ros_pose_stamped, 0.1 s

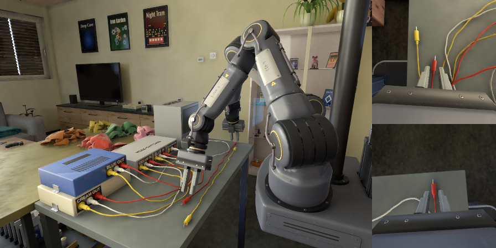R 387 -415 800, 1 -41 -91, -100 -1 0, 21. L 372 173 800, 3 41 -91, 100 -8 -1, 21. Base. Camera 66 745 1180, 46 -85 -24, -88 -47 -2
right_pose: {position: {x: 0.3872, y: -0.4147, z: 0.8000}, orientation: {x: 0.696, y: -0.687, z: 0.149, w: 0.147}}
right_gripper: {position: 0.0209}
left_pose: {position: {x: 0.3718, y: 0.1726, z: 0.7997}, orientation: {x: -0.718, y: -0.664, z: -0.151, w: 0.144}}
left_gripper: {position: 0.0205}
base: {forward: 0.0000, left: 0.0000, turn_left: 0.000}

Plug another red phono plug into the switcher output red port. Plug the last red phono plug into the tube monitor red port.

right_pose: {position: {x: 0.3877, y: -0.4226, z: 0.7821}, orientation: {x: 0.699, y: -0.684, z: 0.149, w: 0.146}}
left_pose: {position: {x: 0.3719, y: 0.1791, z: 0.7822}, orientation: {x: -0.726, y: -0.656, z: -0.153, w: 0.142}}
base: {forward: -0.0002, left: 0.0000, turn_left: 0.000}
